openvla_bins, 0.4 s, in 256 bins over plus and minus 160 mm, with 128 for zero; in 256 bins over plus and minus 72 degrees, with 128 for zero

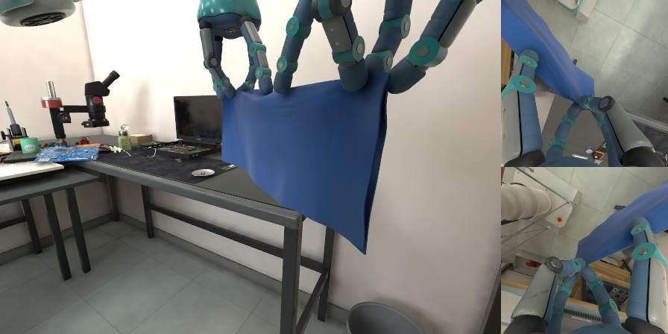R 74 -61 153, 0 96 27, 81 -15 57, 0, tips 0 -8 121, 76 0 122, 0 3 118, -22 0 123. L -27 -107 324, 0 97 24, -81 14 -57, 0, tips 0 -1 121, 76 0 122, 0 -14 121, -23 0 124. Base. Head 39 15. Camera 175, 0 -97 -26

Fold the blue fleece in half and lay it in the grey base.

128 128 128 128 128 128 0 128 128 128 128 128 128 128 128 128 128 128 128 128 128 128 128 128 128 0 128 128 128 128 128 128 128 128 128 128 128 128 183 128 128 128 128
